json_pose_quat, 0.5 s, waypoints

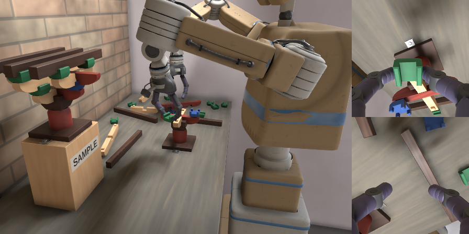R 395 -230 120, -5 4 -100, -61 -79 0, 45, tips 0 -31 145, 0 31 146. L 359 76 156, -11 -24 -96, 91 -40 0, 26, tips 0 20 145, 0 -24 146. Base. Camera 157 892 487, 20 -91 -37, -98 -22 1
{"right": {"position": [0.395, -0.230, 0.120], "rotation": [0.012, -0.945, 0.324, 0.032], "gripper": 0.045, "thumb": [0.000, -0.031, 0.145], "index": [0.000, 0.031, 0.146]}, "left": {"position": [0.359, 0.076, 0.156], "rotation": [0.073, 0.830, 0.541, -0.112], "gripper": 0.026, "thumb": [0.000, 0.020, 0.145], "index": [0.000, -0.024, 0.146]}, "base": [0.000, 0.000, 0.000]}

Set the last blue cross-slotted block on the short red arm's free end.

{"right": {"position": [0.430, -0.298, 0.079], "rotation": [0.002, -0.979, 0.203, 0.004]}, "left": {"position": [0.347, 0.043, 0.169], "rotation": [0.090, 0.724, 0.677, -0.096], "gripper": 0.012, "thumb": [0.000, -0.008, 0.132], "index": [0.000, 0.018, 0.125]}}
